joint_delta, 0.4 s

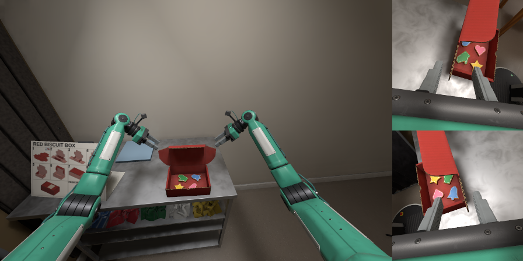R joints 53 25 -22 75 81 -97 -47, 716 -188 1103, 7 73 -68, 97 -20 -12, 50. L joints 57 15 -18 64 73 -104 -56, 737 146 1095, -4 -72 -69, -99 -6 12, 50. Torso joints 725. Base. Camera 147 -10 1539, 85 -9 -53, -11 -99 0

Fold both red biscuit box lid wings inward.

R479497496498492517484500 L481497496501493516488500 B500500500
